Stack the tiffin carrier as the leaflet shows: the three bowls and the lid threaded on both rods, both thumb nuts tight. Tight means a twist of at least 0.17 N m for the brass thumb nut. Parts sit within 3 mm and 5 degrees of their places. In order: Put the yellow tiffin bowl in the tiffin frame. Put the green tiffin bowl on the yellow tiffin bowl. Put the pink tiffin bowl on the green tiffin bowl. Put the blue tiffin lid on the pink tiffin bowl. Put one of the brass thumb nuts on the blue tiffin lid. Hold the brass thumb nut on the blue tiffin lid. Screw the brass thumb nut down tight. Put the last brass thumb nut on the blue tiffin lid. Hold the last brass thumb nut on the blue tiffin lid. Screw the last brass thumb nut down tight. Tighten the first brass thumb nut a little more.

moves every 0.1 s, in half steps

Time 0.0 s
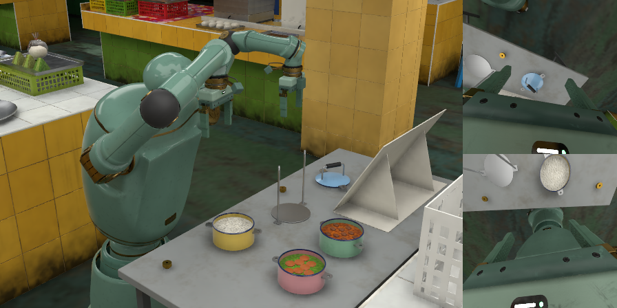C524 R488651632500600500449500414110e457611568 L549666718500600500551500586110e496616768

R498500500 L498498500
R498496500 L498496500
R498488500e495488503 L498488500e490476494
R497478503e489476505 L498478500e486458491
R495468503500500498500e485466508 L495468503500500498500e486450491
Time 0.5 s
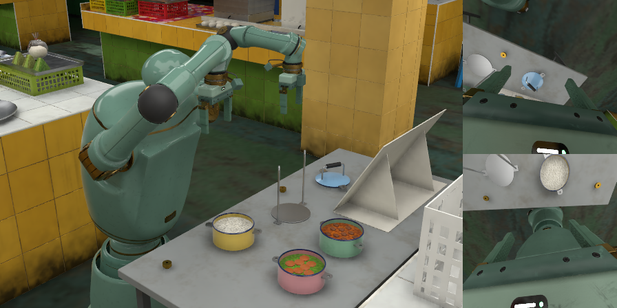C524 R488647632500600500449500414110e455608569 L548663718501600500551500586110e494611767

R496462501e483460508 L497462503e486446493
R498454500e482454509 L498454500e487442491
R498448500e479452513 L498446500e492448494
R498452500e482454511 L498450500e492446494
R499456502e484456510 L498456500e493448496
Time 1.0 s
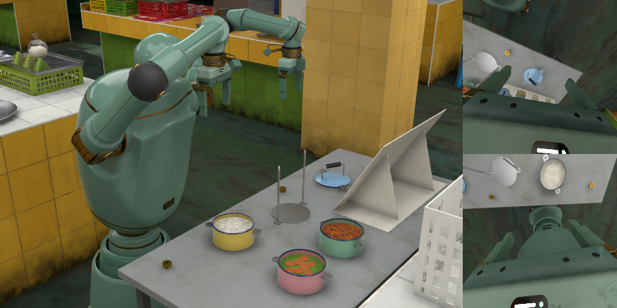C524 R488634632501600500449500414110e450596572 L548650719501600500551499586110e491596764

R500458500e484456510 L500458500e495450497
R500460500e485458508 L500460500e495450495
R500458500e485458508 L498458500e495452497
R498456500e486456510 L498456500e496454499
R498456500e486456510 L500456500e498454499
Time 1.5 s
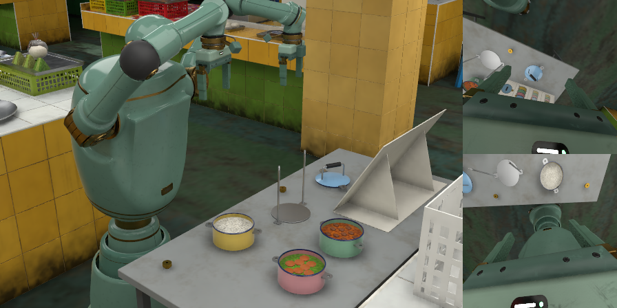C524 R487623632501600500449500414110e446584575 L548638719501600500551499586110e490582763

R500458500e486456510 L500456500e498456500
R500456500e486456510 L500456500e498458500
R498460500e490458509 L500460500e495454497
R498460500e489460507 L500460500e497454497
R500458500e490458509 L500458500e498458499
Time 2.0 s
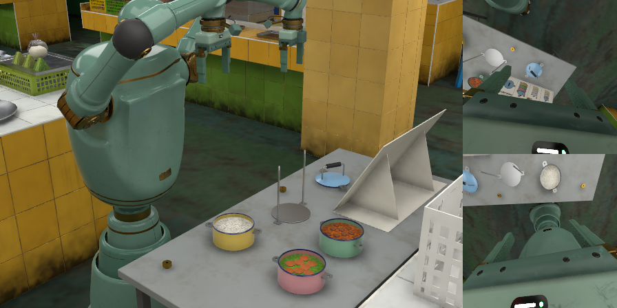C524 R488611632501600500449500414110e443572577 L548626719501600500551499586110e490569762

R500456500e488456509 L500456500e500462502
R500458500e490458509 L498458500e500460500
R500460500e492460508 L498460500e498458500
R500460498e491460506 L500460500e500458498
R500458498e491458506 L502458500e500460498
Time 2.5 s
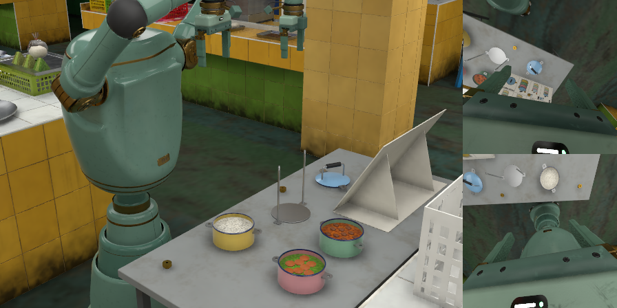C524 R488601632501600499449500414110e440560579 L548616719501600500551500586110e490557762

R500460500e492460508 L500460500e501460498
R500462500e494460508 L500462500e500460498
R500468500e495464505 L500468500500500500500e502464500
R502474500e496468501 L500474498e504468501
R502484500e498478500 L500484500e504478501
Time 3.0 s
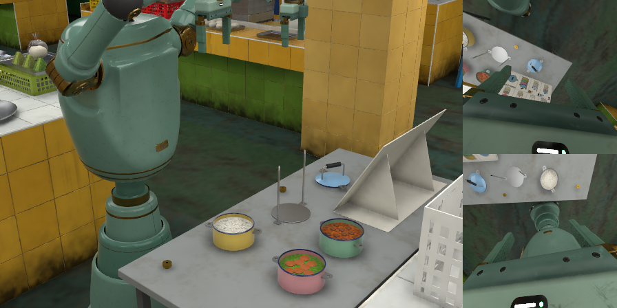C524 R488591632501600499449500414110e438549581 L549606718501600500551499586110e490547762

R500494500500500502500e500490500 L500494500e502490501
L500498500500500500500e502500500
hold
hold
hold
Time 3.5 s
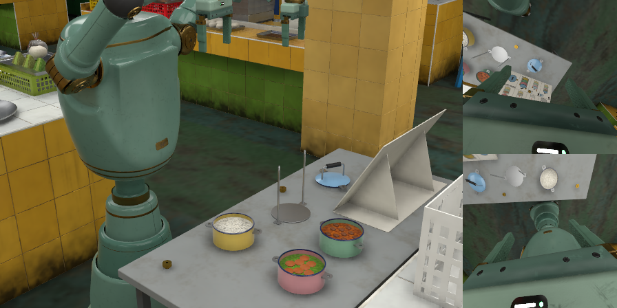C524 R488591632500600500449500414110e438548581 L549606718500600500551500586110e491546762

hold
B500499495
R500498498 B501498486
B502496475
B503494465
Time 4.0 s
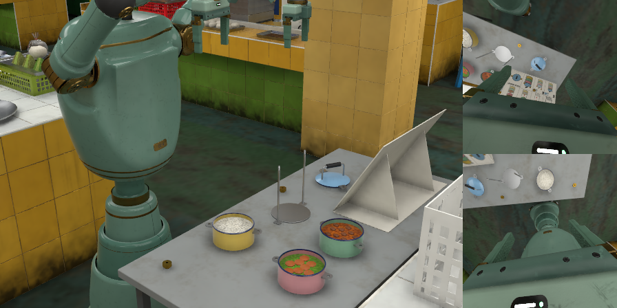C524 R486591628500600499446499416110e434548579 L550606712501600500555500584110e494546757

B503493456
B504491446
B504490438
B504489433
B505488429
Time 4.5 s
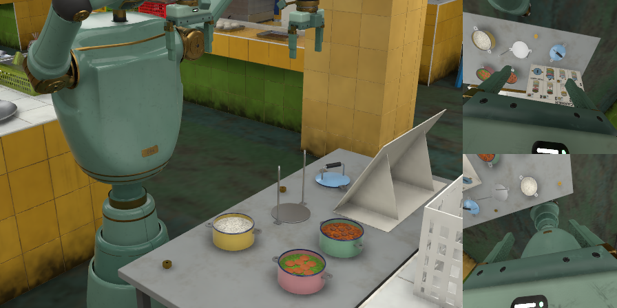C524 R472591604500600500427500432110e412548571 L554606671500600500573500568110e509546732

B505488426
B505487422
B505487423
B505488426
B505488427
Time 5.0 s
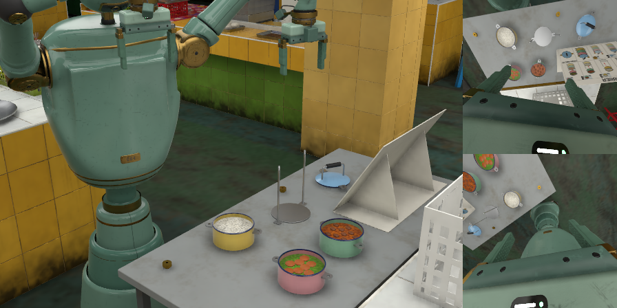C524 R450591584500600500412500453110e380548568 L546606627501600500589499546110e520546694

B505489432
B504490439
B504491446
B504492454
B503494464
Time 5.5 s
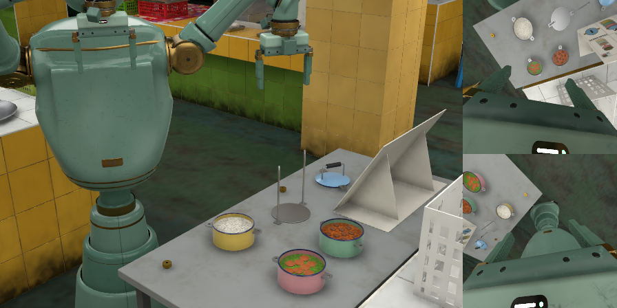C524 R427591572500600500403500474110e356548572 L531606592501600500597499525110e520546664

B502496474
B501497484
hold
hold
hold
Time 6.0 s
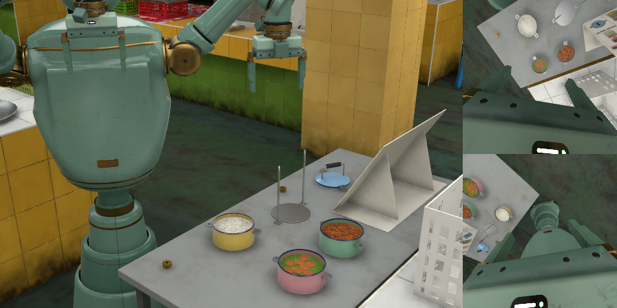C524 R422591570500600500402500480110e350548574 L526606584501600500598499520110e520546657

hold
hold
L498498500
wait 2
L494522510500516500494e523524509
L488546517500532500484e546552520
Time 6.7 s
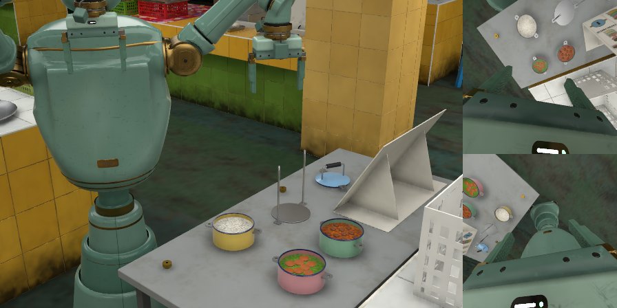C524 R422590570500600500402500480110e351548574 L526608585501600500599499515104e522548658

L483570525500548500500e553570524
L479586532500560500489
L475592535500564500500
L475592533500564500490
L475594535502566500500e540604519
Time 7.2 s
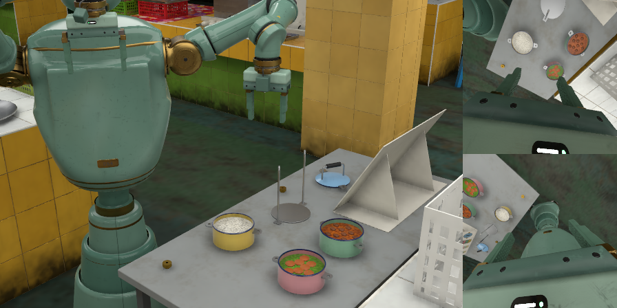C524 R422590570500600500402500480110e351548574 L520631593500600499592499461073e535571665

L477592534502564500489
L475592535500564500500
L473590533500566500489
L474590535502566500500
L476594537502566500490
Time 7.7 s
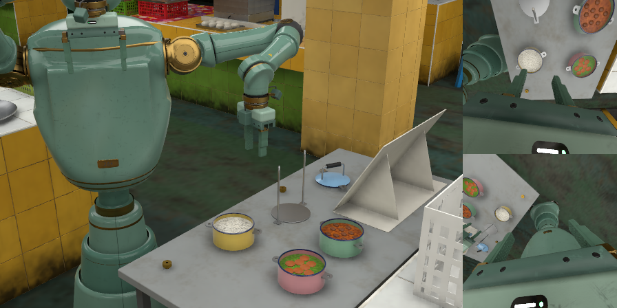C524 R422590571500600500402500480110e351548574 L514654602500600499556499417051e540590669

L477594534500564500500
L477592534500564500489
L478590536500564500500
L478592536500564500493
L478592530500558500500
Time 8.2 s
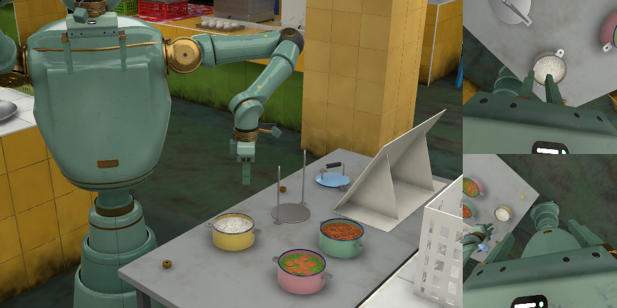C524 R422590570500600500402500480110e351548574 L507684612499600500490500400023e541597668

L483592525500546498500
L490578517500528498500
L494558510500514500500
L499530502
L500508500
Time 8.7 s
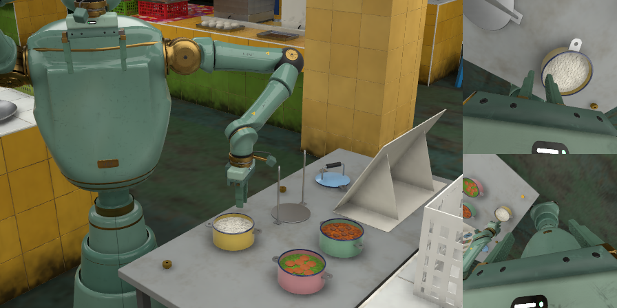C524 R422590570500600500402500480110e351548574 L505702616499600501466500406023e541610666

hold
hold
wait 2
L493510496500494498500
L486522493500488498500
L486530495
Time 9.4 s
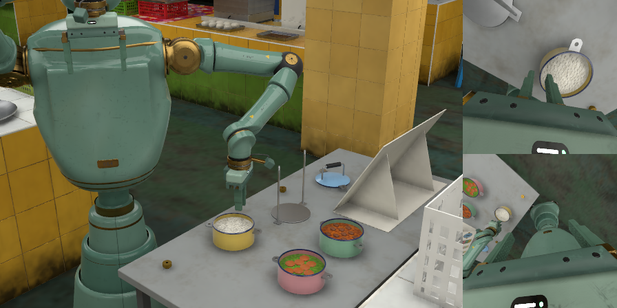C524 R422591570500600500402500480110e351548574 L503705615500600500471500404023e540614666

L494532499500496500500
L498528500
L500522500
L498512500
L500504500
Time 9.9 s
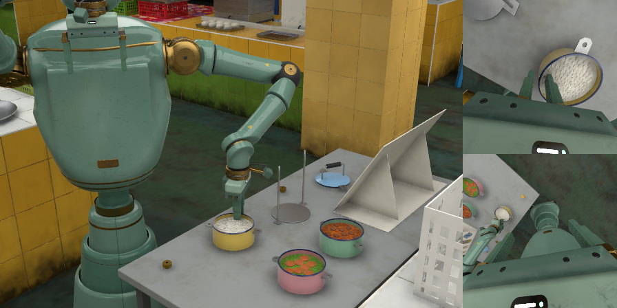C524 R422591570500600500402500480110e351548574 L502711615500600500473500404023e539620665

hold
hold
L500500500500500500477
hold
hold
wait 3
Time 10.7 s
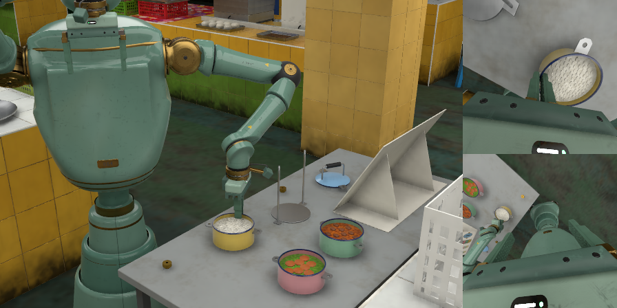C524 R422591571500600500402500480110e351548574 L503711615500600500473500404005e539620665

L502484500
L506464499500496500500
L517438496498486500500
L532420494498478500500
L551416492498464500500
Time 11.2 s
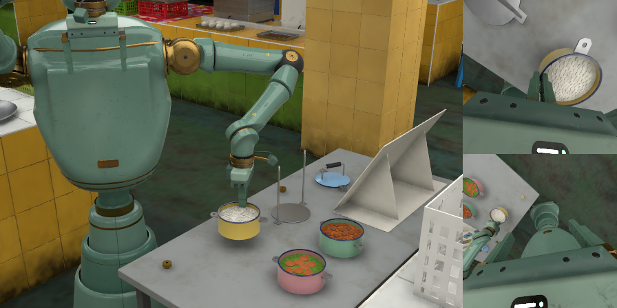C524 R422590570500600500402500480110e351548574 L507699614500600501482501402005e541608666

L568420490498454500500
L576422490498450499500
L580424491498448499500
L587442502498446500500
L594460516498446499500
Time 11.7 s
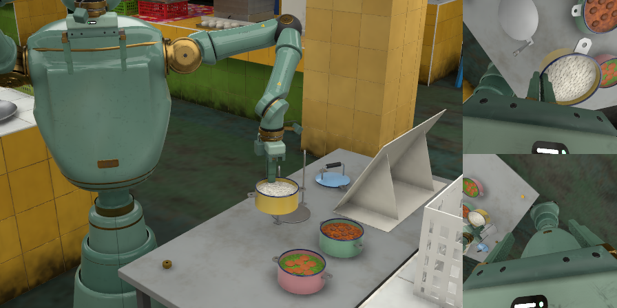C524 R422591570500600500402500480110e351548574 L528680613499600501530501405005e538584671

L594470531500446498500e483452523
L587472545500446498500
L567462556497450497500
L544452561497456497500
L524456550500468498500
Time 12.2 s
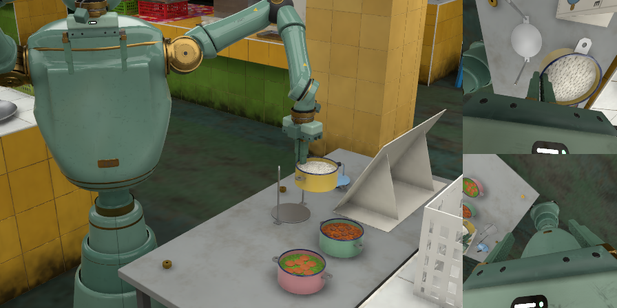C524 R422591570500600500402500480110e351548574 L548671625500600500571500430005e532569678

L512470532500480498500
L506484517500490498500
hold
hold
hold
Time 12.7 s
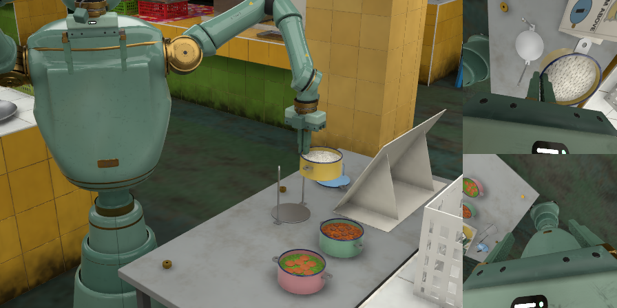C524 R422591570500600500402500480110e351548574 L550667630500600500578500437005e529565680

L490498511
L481500525498498499500
L469502541
L457502554500498498500
L451502553500498498500
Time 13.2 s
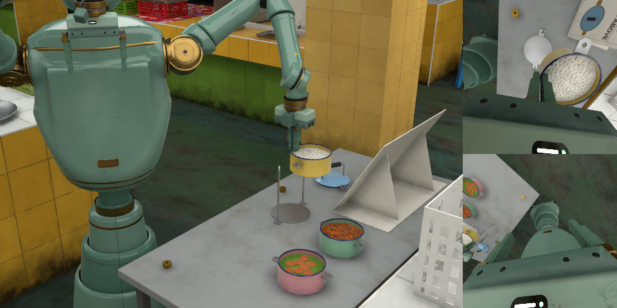C524 R422590571500600500402500480110e351548574 L542669640501600500579499438005e525561684

L450504547
L458504537
L469502526
L484498512
hold
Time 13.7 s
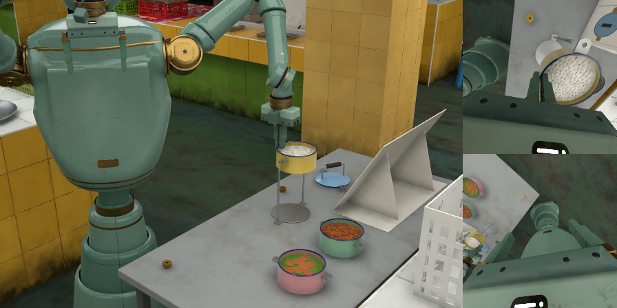C524 R422591571500600500402500480110e351548574 L534670647501600500579499439005e520556687

hold
L486502510
L476508520498498499500
L485510514
L497510503
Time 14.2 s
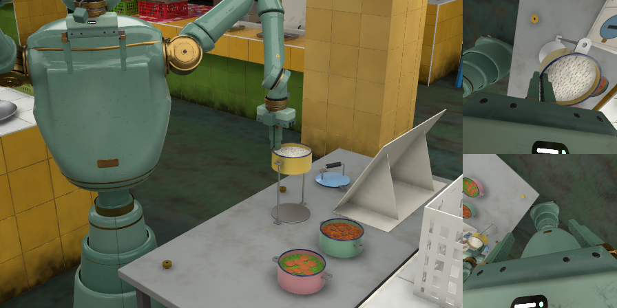C524 R422590571500600500402500480110e351548574 L531673649501600499579499439005e520556687

L503512497500500498500
L505510495
L501508498
L498506500
L499502502
